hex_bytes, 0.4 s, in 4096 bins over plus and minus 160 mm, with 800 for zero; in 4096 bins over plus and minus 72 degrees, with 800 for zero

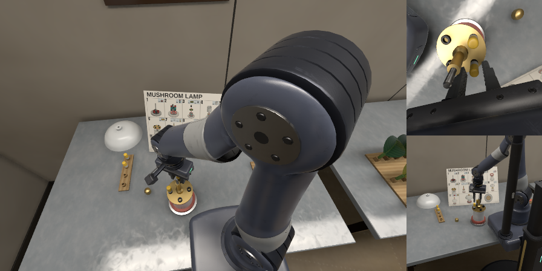R -89 588 256, 0 100 0, -92 0 39, 30. Base. Head -7 53. Camera 750, 0 80 60, 100 0 0

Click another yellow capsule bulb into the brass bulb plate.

80398E6A77FF7FE7DFB94800800800800800
